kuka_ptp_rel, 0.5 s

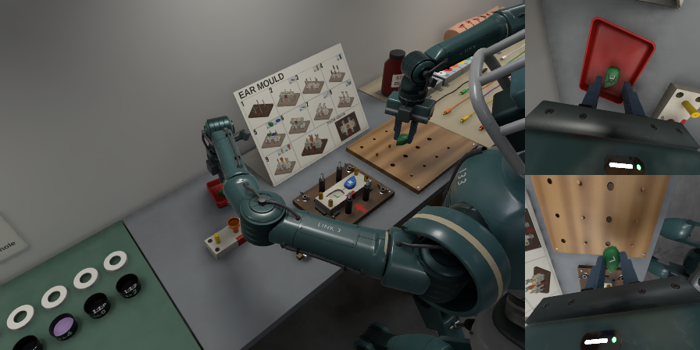R joints 138 34 -124 117 -56 73 139, 371 -134 108, 0 0 -100, -96 -29 0, 26. L joints 96 35 -94 56 91 -85 -73, 631 305 36, 14 0 -99, -99 6 -14, 36. Torso joints 305. Base. Camera -76 621 751, 63 -39 -67, -60 -79 -10

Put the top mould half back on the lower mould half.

R: PTP_REL {A1 -5.00, A2 -20.04, A3 6.53, A4 -14.17, A5 4.80, A6 -1.49, A7 7.06}
R: GRIP(1.5)
L: PTP_REL {A1 5.03, A2 16.75, A3 1.16, A4 21.68, A5 2.97, A6 -9.41, A7 7.00}
L: GRIP(74.5)
SET_torso({t1 -2.5})
